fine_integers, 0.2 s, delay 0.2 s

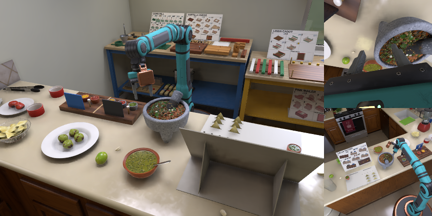R 647 214 180, 14 26 -96, -88 47 0, 66. Base. Camera 1301 983 738, -60 -59 -54, -68 73 -5
64745,21410,18006,-14748,24678,2211,6556,0,0,0

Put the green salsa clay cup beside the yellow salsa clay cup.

61607,33059,18819,-14730,24635,2330,6556,-5,-7,0
